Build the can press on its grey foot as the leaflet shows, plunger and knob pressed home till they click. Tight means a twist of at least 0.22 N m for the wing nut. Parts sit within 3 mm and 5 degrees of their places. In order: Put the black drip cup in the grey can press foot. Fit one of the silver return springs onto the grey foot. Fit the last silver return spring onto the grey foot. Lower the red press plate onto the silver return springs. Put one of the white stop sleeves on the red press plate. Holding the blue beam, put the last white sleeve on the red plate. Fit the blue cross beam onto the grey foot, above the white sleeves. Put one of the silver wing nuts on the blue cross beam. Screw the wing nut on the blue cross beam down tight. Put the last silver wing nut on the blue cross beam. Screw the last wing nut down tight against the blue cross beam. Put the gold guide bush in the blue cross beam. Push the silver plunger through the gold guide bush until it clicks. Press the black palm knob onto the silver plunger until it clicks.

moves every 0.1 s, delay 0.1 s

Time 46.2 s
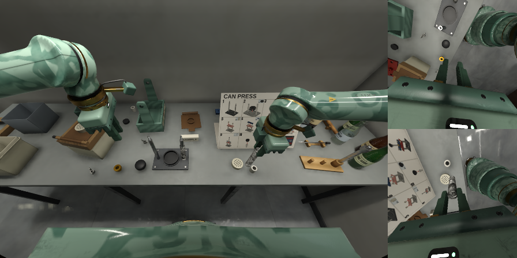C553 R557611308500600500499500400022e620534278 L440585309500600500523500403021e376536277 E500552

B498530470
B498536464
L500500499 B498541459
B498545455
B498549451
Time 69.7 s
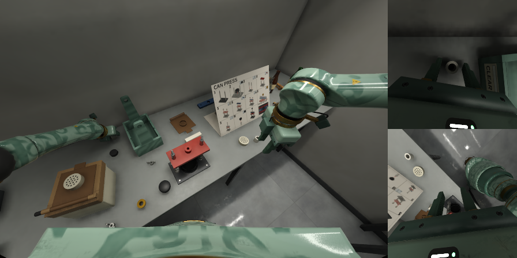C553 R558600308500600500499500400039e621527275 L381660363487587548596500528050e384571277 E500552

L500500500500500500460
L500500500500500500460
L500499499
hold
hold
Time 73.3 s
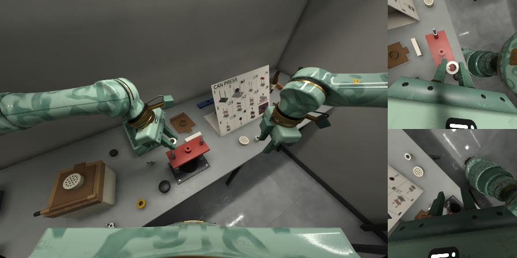C553 R558599308500600500499500400039e621527275 L483598309549587499498500400027e387551288 E500552

L500500500
hold
L500501500
L496508501500500501500
L493516502
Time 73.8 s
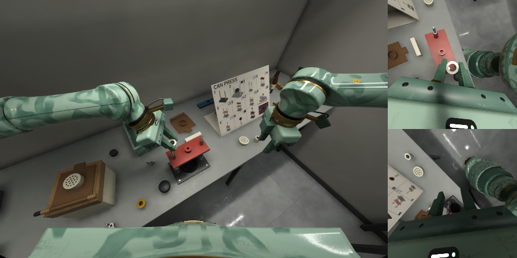C553 R558599308500600500499500400039e621527275 L482600309550587499498500400027e386552287 E500552

L494519502
L497518501
L499516500
L500515499
L500512499
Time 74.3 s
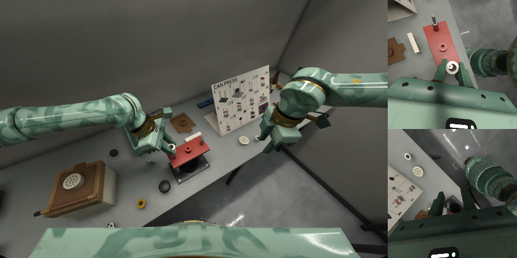C553 R558599307500600500499500400039e621527275 L480609310549587499498500400027e386557285 E500552

L500509500
L500507500
L500507500
L500510499
L500512499
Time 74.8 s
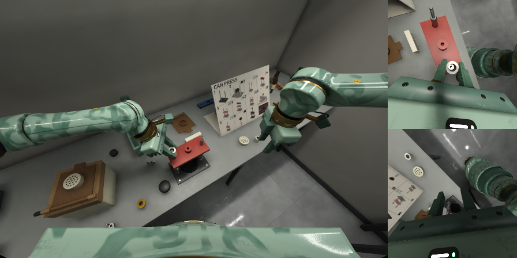C553 R558599308500600500499500400039e621527275 L480615310549587499498500400027e386560285 E500552

L500512500
L500511500
L500508499
L500506499
hold
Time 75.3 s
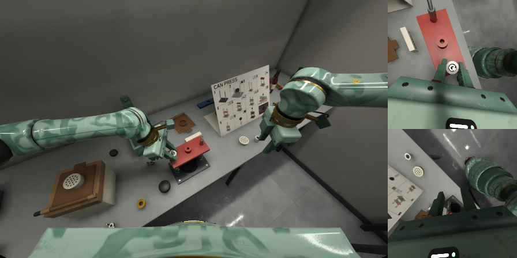C553 R558599308500600500499500400039e621527275 L480621310549587499498500400027e387563284 E500552

L500501500
hold
hold
L500499499500500500518
hold
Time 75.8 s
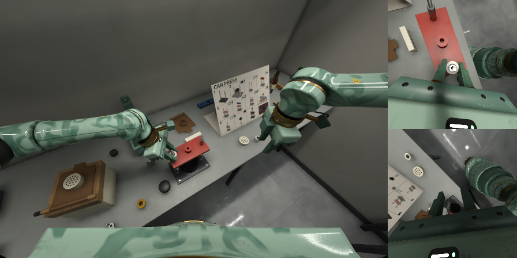C553 R558599308500600500499500400039e621527275 L480622310549587499498500400029e387564284 E500552

hold
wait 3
L500498500
L500489500
L500479500
L500473500
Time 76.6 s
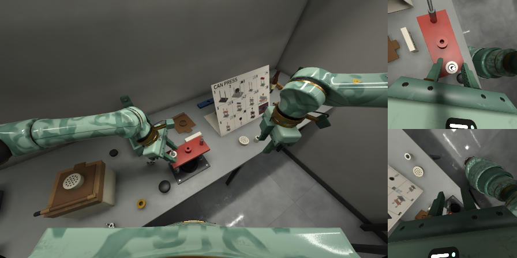C553 R558599307500600500499500400039e621527275 L480618310549587499498500400045e387563284 E500552

L499471499
L497470500
L492472500500500501500
L478477499500500508500
L463481498500500515500
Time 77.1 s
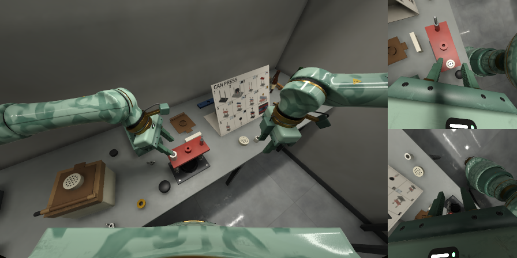C553 R558599308500600500499500400039e621527275 L477603310547588500499500400045e384554285 E500552

L450484498500500520500
L443485498500500522500
L444486498499500521500
L450487498499500519500
L462490499500501515500
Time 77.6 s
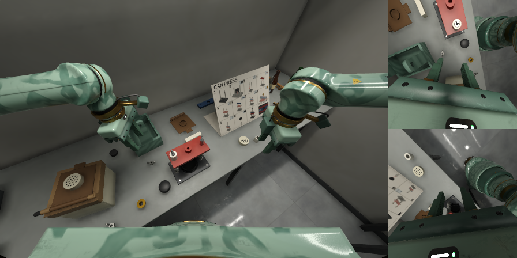C553 R558599308500600500499500400039e621527275 L450594309513599500499500400045e378540280 E500552

L474494499500501511500
L486497499
hold
L500500500500500501500
hold
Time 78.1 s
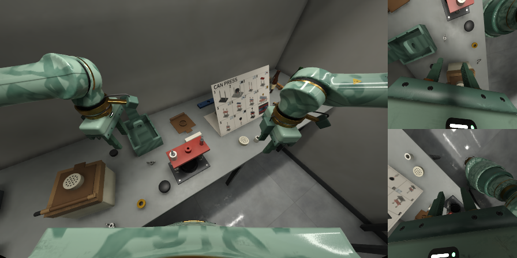C553 R558599308500600500499500400039e621527275 L441592309501600500498500400045e375536276 E500552

hold
hold
B496498500
B491495500
B490494500
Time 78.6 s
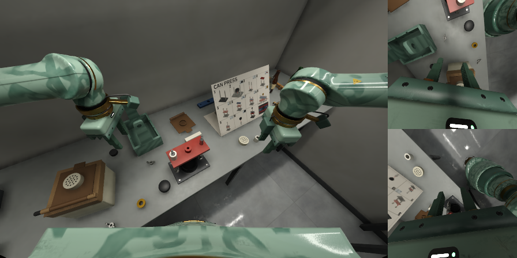C553 R558599307500600500499500400039e621527275 L441592309500600500498500400045e376535277 E500552

R501499497500500500500
B501498498
B505497496
B507495493
B510493490
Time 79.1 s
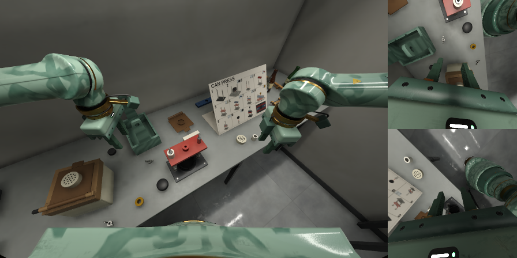C553 R558599307500600500499500400039e621527274 L441592309500600500498500400045e376535276 E500552

L501498498 B512491487
B514489485
B516487482
B519485480
R501500500 B521484478
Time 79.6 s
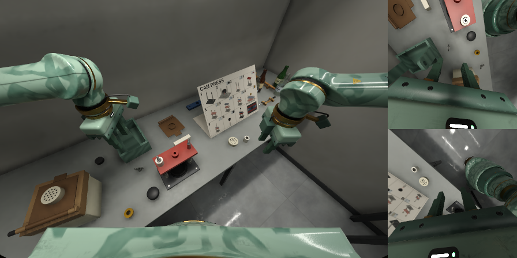C553 R558599307500600500499500400039e620527275 L441592309500600500498500400045e375535275 E500552

B522483476
B524481474
B525480473
B526479472
B527478470
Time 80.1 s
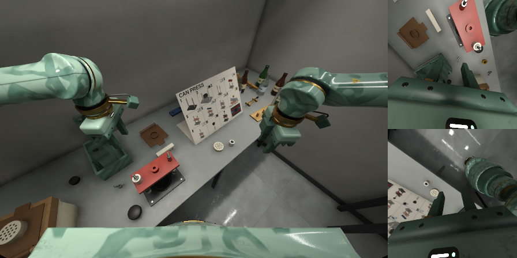C553 R558599308500600500499500400039e621527275 L441592309500600500498500400045e376535277 E500552

B529477469
B529477469
B529477469
B529477469
B529477469
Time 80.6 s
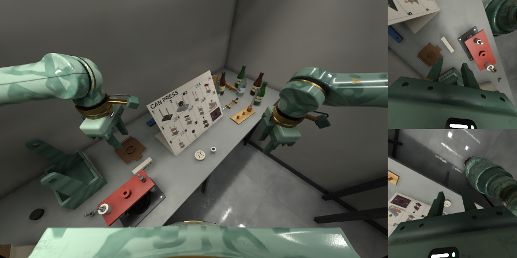C553 R558599307500600500499500400039e619527275 L441592309500600500498500400045e374535274 E500552

B528477469
B527478470
B527479471
B526480473
B525481474
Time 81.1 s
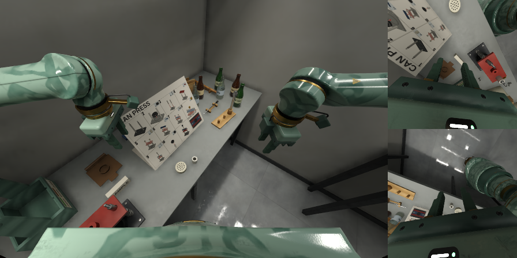C553 R558599308500600500499500400039e619527275 L441592309500600500498500400045e374535274 E500552

B523482475
B521483477
B519484479
B517486482
B515489484
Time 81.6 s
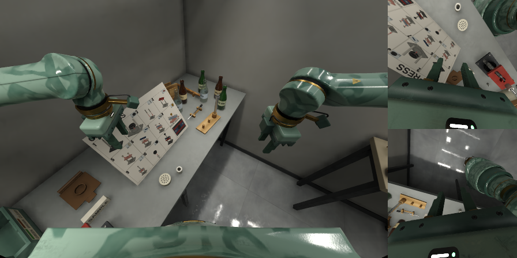C553 R558599307500600500499500400039e620527275 L441592309500600500498500400045e374535275 E500552

B513491486
B511492489
B508493492
B505496494
B503498497
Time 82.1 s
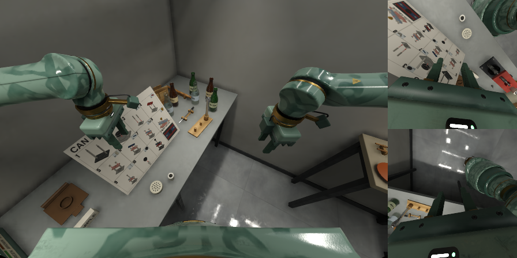C553 R558599307500600500499500400039e620527275 L441592309500600500498500400045e375535276 E500552

hold
hold
hold
L500498500
L497488501
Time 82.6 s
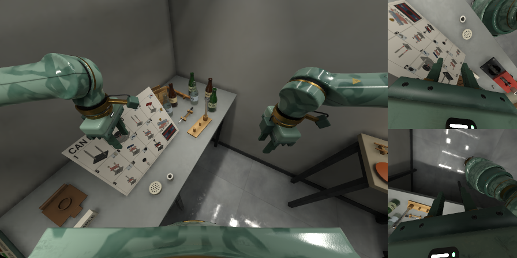C553 R558599308500600500499500400039e621527275 L441592309500600500498500400045e376535277 E500552

L490479503500498500503
L472483509500488500500
L454493516500478500503
L444500519500474500500
L440502521500474501504
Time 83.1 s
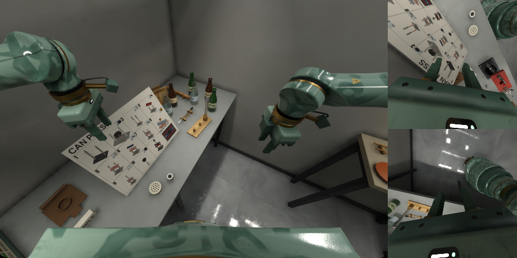C553 R558599308500600500499500400039e621527275 L426585314501600500520500402051e371533269 E500552

L440503521500474501500
L440504521500473501503
L439504521500473501500
L439506521500473501504
L441514521501471501500
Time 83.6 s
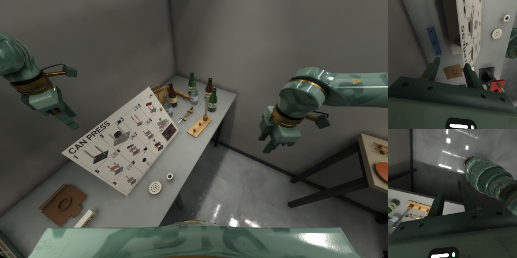C553 R558599308500600500499500400039e621527275 L393587325501600499565499424062e366536259 E500552

L446524519501470501500
L458538515500480501500
L471552511500492501500
L484560506501498501500e504514508
L494563502
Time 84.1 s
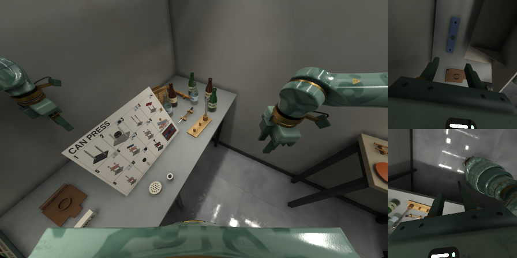C553 R558599307500600500499500400039e621527275 L370607333501600499587499451062e367541262 E500552

L499564500
L502565500
L502561500
L502555500
L501543500
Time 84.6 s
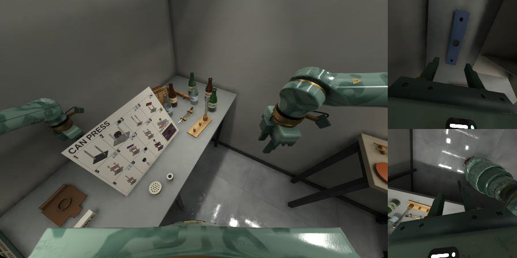C553 R558599307500600500499500400039e621527275 L369640334500600499587499451062e371552268 E500552

L502530500
L502515500
L501505499
hold
hold
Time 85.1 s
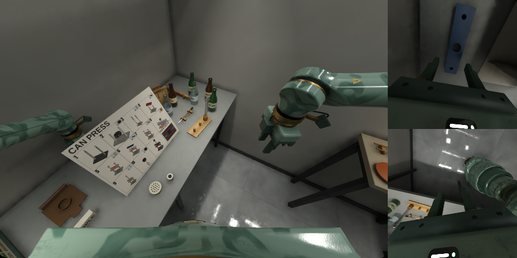C553 R558599307500600500499500400039e621527275 L369651334500600500587500451062e375559272 E500552

L501509498500499500500
L501518496500498500500
L501521496
L501520498e508508505
L501516499
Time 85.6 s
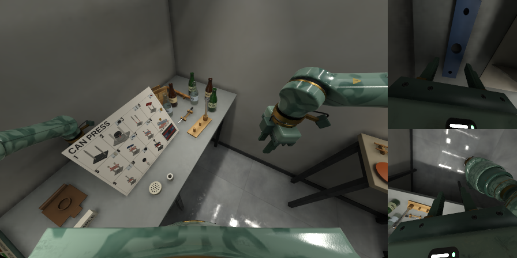C553 R558599307500600500499500400039e621527275 L370658332500600500588500453062e377562273 E500552

L500512499
L500507499
hold
hold
L500499500500500501460
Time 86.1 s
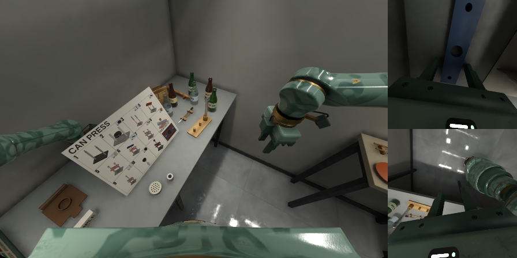C553 R558599307500600500499500400039e621527275 L370663332500600500588500453062e380566275 E500552

L500499500500500500460
L500499500500500500460
L500500500500500500490
L500500500501500500490
L500499499500500500490
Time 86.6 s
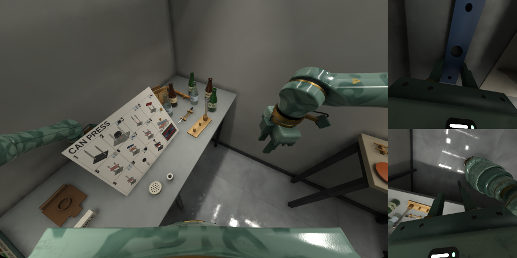C553 R558599307500600500499500400039e621527275 L370663332500600500588500453040e380565275 E500552

hold
hold
hold
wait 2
R508500494500500500503 L500487500
R516500487500500500508 L500472500
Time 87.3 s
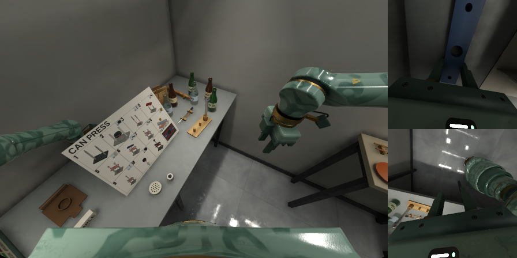C553 R558599307500600500499500400041e621527275 L370663332500600499588500453040e380565274 E500552

R523499481 L501456499
R526499479500500500503 L501445499
R522500483 L500439500
R515500488 L499438500
R508500494 L500437500e489474486
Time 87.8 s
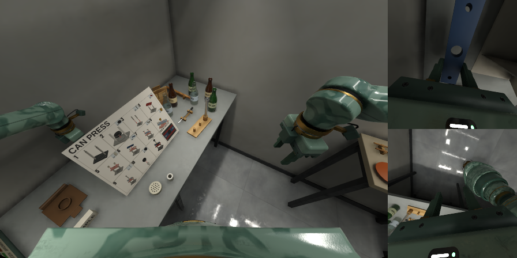C553 R570599299500600500499500400050e630530261 L370636332499600500588501453040e371553267 E500552

L500437500e491476486
L501437500e494479490
L503437499
L510438497
R500500499 L521443493
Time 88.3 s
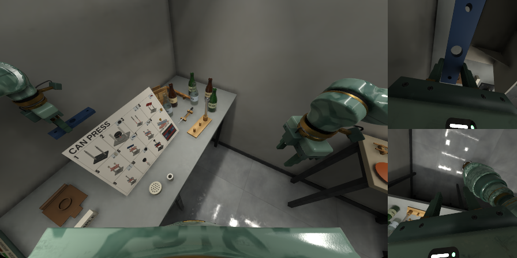C553 R571600298500600500499500400050e631531259 L371603332500600500588500453040e366541260 E500552

L536455488
L548468484
L555482482
L559492481
L560496480
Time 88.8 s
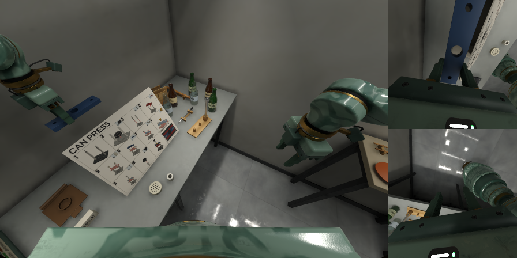C553 R571600298500600500499500400050e631531259 L394585324499600500588501453040e365535258 E500552

Re500500499 L561497480e506492513
L561498479e508491518
L560498479e513490522
L556498481
L551497483
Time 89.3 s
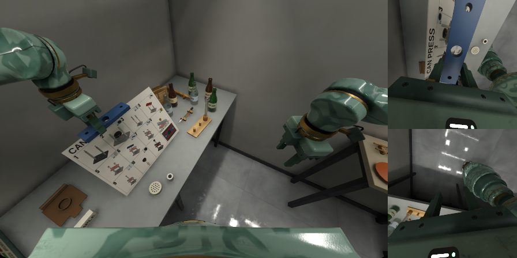C553 R571599298500600500499500400050e631530259 L425584314499600501588501453040e369531266 E500552

L540498487
L527498491
L514499495
hold
L501499499
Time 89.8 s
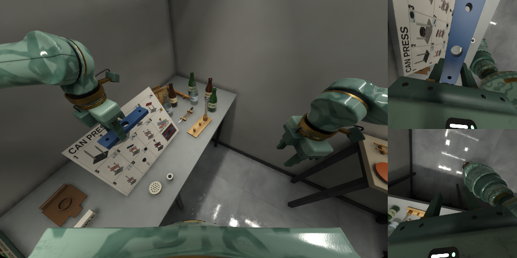C553 R571599298500600500499500400050e631530259 L441584309499600500588501453040e376527276 E500552

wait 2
B500500505
B499500513
B497501523
B496501532
B495501540
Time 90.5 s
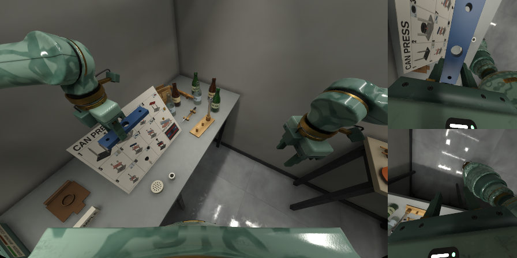C553 R571599298500600500499500400050e631530258 L441584309500600500588500453040e376527276 E500552

B494501548
B494502556
B493502563
B492502568
B491501572
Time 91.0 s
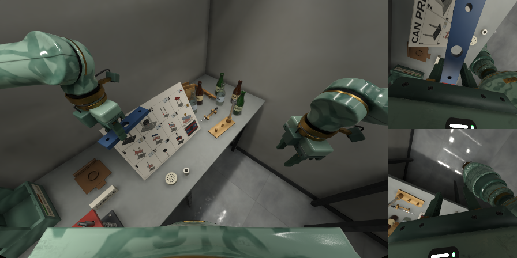C553 R571599298500600500499500400050e631530258 L441584309500600500588500453040e376527276 E500552

B491501576
B491502579
B491502581
B491502581
B491502580
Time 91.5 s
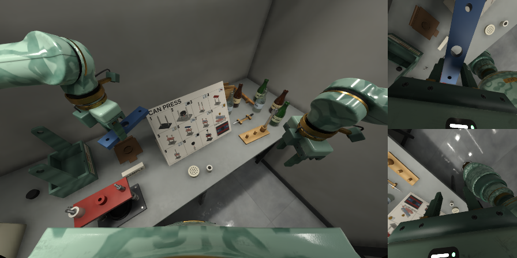C553 R571599298500600500499500400050e631530258 L441584309500600500588500453040e376527276 E500552

B491502578
B491502575
B492502571
B492501566
B493501560
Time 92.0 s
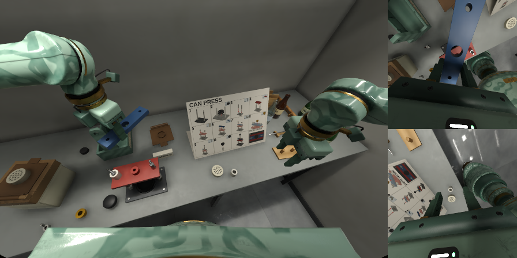C553 R571599298500600500499500400050e631530259 L441584309500600500588500453040e376528276 E500552

B494501553
B495502545
B496501537
B497501528
B498501519
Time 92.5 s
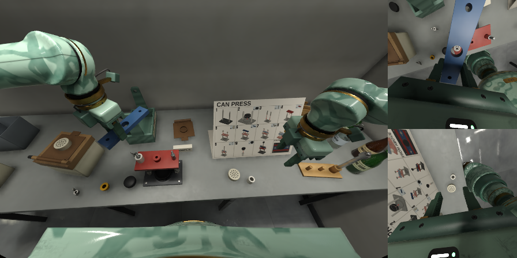C553 R571599298500600500499500400050e631530259 L441584309500600500588500453040e377528276 E500552

B499500509
B498502502
B496508500
B495513500
B496510500
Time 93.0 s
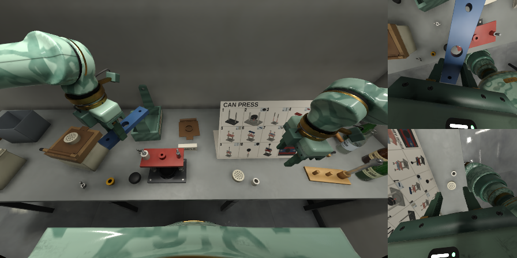C553 R571600298500600500499500400050e630530258 L441584309499600500588501453040e375527276 E500552

hold
hold
hold
hold
hold
